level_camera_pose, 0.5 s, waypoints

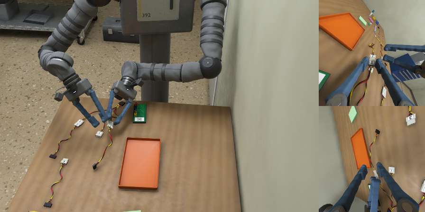R -213 866 986, 55 74 -38, -77 63 12, 32. L -172 907 1041, -26 31 -91, -77 -63 0, 23. Camera 971, 1 63 78, 100 -1 0
R447717496555574462423563512032 L457727510474531409423437500023

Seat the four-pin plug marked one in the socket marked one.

R457727495495595470403502523032 L461734508483551416402496517012
